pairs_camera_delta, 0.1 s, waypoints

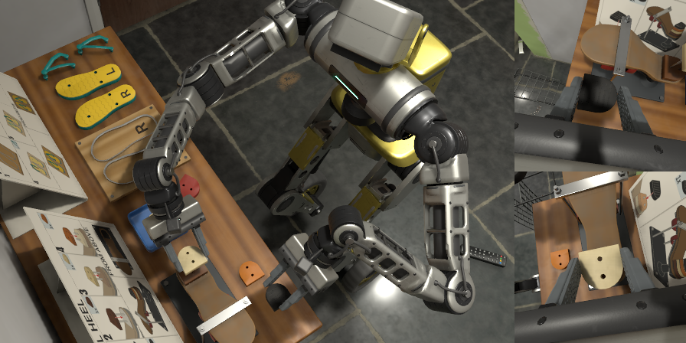R -136 177 1318, 30 83 47, -83 47 -30, 52. L 41 241 1269, -59 67 45, -56 -74 38, 47. Camera 1405, 5 -48 -88

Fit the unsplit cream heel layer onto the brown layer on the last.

R: position x=-2 y=+4 z=+4 rotation rx=-0.3 ry=+0.0 rz=+0.4 grip=-10 | L: position x=+0 y=-1 z=-1 rotation rx=+0.0 ry=-0.3 rz=-0.1 grip=-10
